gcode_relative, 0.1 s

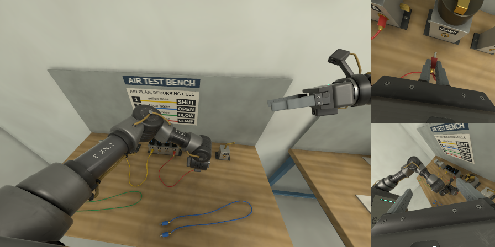R 455 -205 546, 21 88 -44, 82 -40 -41, 110. L 532 -13 75, 45 2 -89, 4 -100 0, 14. Base. Camera 134 8 737, 75 8 -66, 11 -99 0

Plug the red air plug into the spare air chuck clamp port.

T2 G91 G1 X10.9 Y-3.4 Z-5.1 A0.0 B-0.3 C-0.4 S0.5
